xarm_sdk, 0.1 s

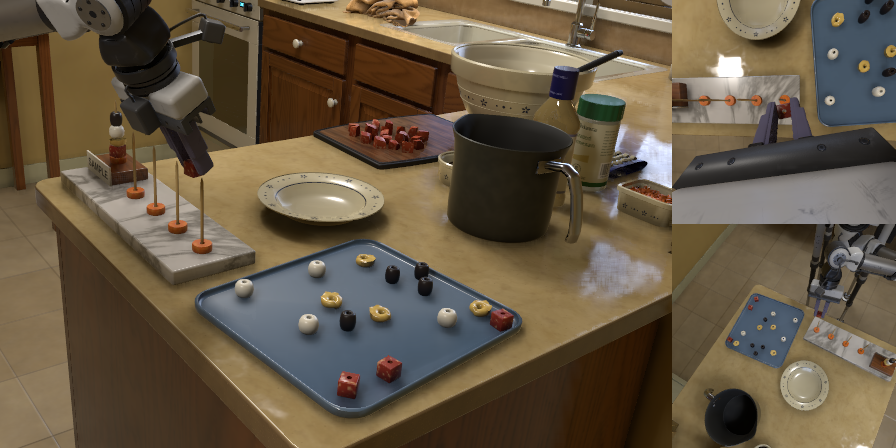R 640 3 150, 47 3 -88, 8 -100 1, 18. Camera 142 -720 466, 66 63 -41, 71 -70 7
arm.set_servo_cartesian([640.4, 3.4, 149.6, 179.6, -27.8, 4.9])
arm.set_gripper_position(143)

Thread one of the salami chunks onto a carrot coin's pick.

arm.set_servo_cartesian([642.5, 10.4, 149.8, 179.8, -27.9, 4.9])
arm.set_gripper_position(105)
